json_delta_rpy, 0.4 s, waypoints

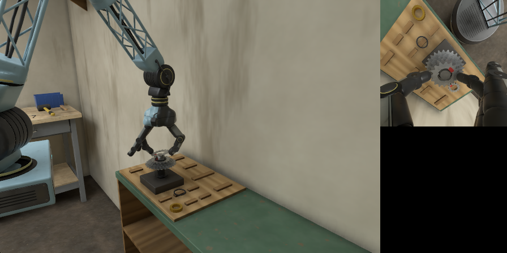R 535 24 147, -2 0 -100, -79 61 2, 56, tips 0 -40 165, 30 106 171, 0 39 168, -30 100 174. Camera 205 -837 505, 45 85 -28, 88 -47 -2

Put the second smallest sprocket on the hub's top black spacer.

{"arm": {"position": {"x": 1.2, "y": 6.6, "z": -9.2}, "rotation": {"roll": -1.5, "pitch": -0.3, "yaw": 3.6}, "grip": 0.27, "thumb": {"thumb_x": 0.0, "thumb_y": 2.3, "thumb_z": -0.1}, "index": {"index_x": 0.0, "index_y": 5.0, "index_z": -3.6}, "middle": {"middle_x": 0.0, "middle_y": -6.3, "middle_z": -1.5}, "ring": {"ring_x": 0.0, "ring_y": -0.1, "ring_z": 0.1}}}
